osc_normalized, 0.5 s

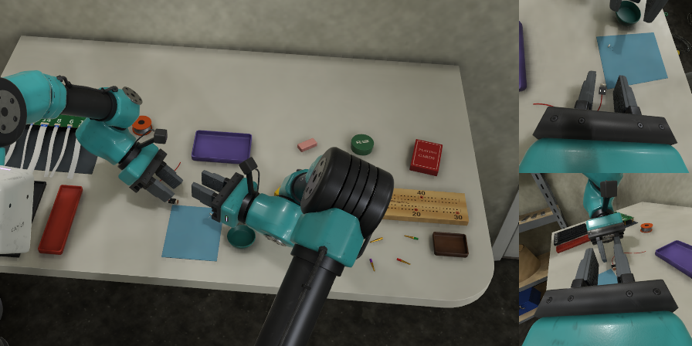R 611 -6 109, 25 97 3, 97 -25 0, 28. L 637 78 45, -10 -81 -58, -99 13 -1, 31. Camera -286 -332 1196, 66 15 -74, 25 -97 3

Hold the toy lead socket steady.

[0.000, 0.000, 0.000, 0.000, 0.000, 0.000, 0.41, 0.001, -0.016, -0.072, -0.001, 0.000, 0.014, 0.49]
